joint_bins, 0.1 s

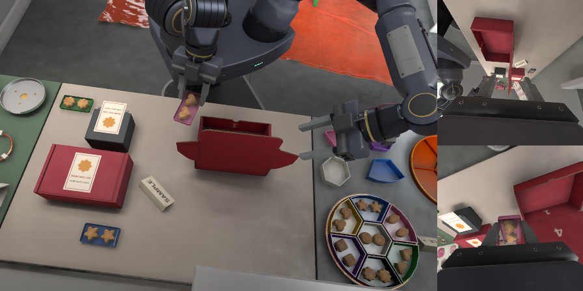R joints -105 39 -109 138 5 36 35, 307 -241 179, 26 -26 -93, 70 72 0, 47. L joints -15 62 9 39 18 94 83, 557 -73 253, -36 -61 -71, 86 -50 0, 60. Torso joints 384. Base. Camera 710 -401 811, -36 24 -90, 42 91 7

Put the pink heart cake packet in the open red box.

144 126 155 124 130 118 126 105 128 128 128 128 128 128 128 140 128 128 128 128
